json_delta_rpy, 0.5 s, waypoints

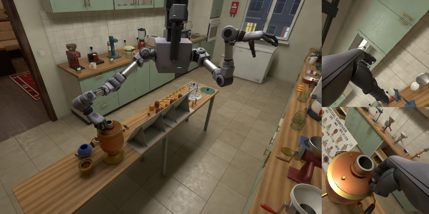R 502 -534 330, 1 1 -100, 36 93 1, 18, tips 16 35 123, 22 69 124, 5 66 124, -11 40 62, -27 38 56. L 512 433 868, 27 67 -69, -50 -51 -70, 96, tips 15 12 123, 26 -105 124, 5 -106 125, -16 -106 122, -40 -102 103. Base. Camera 1431 -247 1117, -83 10 -55, 10 99 4

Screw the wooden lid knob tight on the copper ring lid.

{"right": {"position": {"x": -2.5, "y": 0.3, "z": -0.8}, "rotation": {"roll": -0.9, "pitch": 0.8, "yaw": -44.2}, "grip": 0.03, "thumb": {"thumb_x": 1.4, "thumb_y": 14.3, "thumb_z": -4.9}, "index": {"index_x": 0.0, "index_y": -6.1, "index_z": -1.0}, "middle": {"middle_x": 0.0, "middle_y": -7.9, "middle_z": -2.8}, "ring": {"ring_x": 0.0, "ring_y": 1.1, "ring_z": -4.3}, "little": {"little_x": 0.0, "little_y": 0.9, "little_z": -3.1}}, "left": {"position": {"x": -0.5, "y": 0.0, "z": -0.4}, "rotation": {"roll": -0.1, "pitch": 0.1, "yaw": 0.0}}, "base": {"forward": -0.2, "left": 0.1, "turn_left": 0.0}}
